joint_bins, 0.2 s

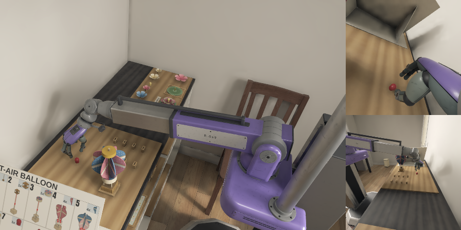R joints 0 80 231 35 -65 -71, 795 106 80, 0 -1 -100, 50 87 -1, 36, tips 15 22 122, 23 73 123, 6 73 123, -9 31 79, -18 33 71. Torso joints 700. Base. Camera 228 800 1026, 17 -76 -63, -94 -32 13

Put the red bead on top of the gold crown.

128 125 129 129 130 126 83 128 132 128 128 126 128 128 126 128 128 128 128 128 128 128 128 128 128 128
